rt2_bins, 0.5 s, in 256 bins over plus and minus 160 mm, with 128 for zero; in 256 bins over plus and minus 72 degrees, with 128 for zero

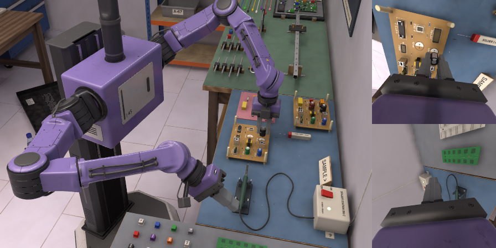R 594 -247 953, 74 21 -64, -62 -17 -77, 0. L 518 207 863, 0 0 -100, 96 27 0, 20. Base. Camera 835 -920 1748, -39 70 -60, 87 49 -1

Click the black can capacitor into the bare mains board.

0 128 128 128 128 128 128 255 128 128 121 128 128 128 254 128 128 128
